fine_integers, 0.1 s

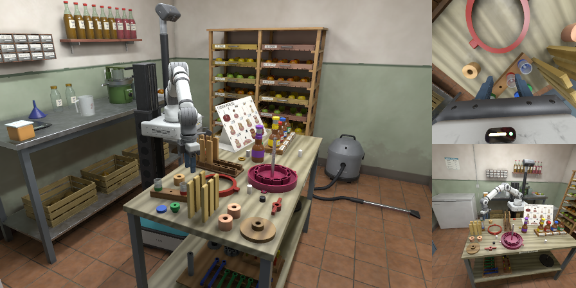R 435 -598 135, 0 1 -100, 75 -67 0, 48. Base. Camera 899 -1568 647, -32 88 -35, 94 34 0
43482,-59754,13472,-28604,-12808,-95,4801,0,0,0

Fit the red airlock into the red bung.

42525,-62638,12248,-28703,-12814,-48,4801,0,0,3
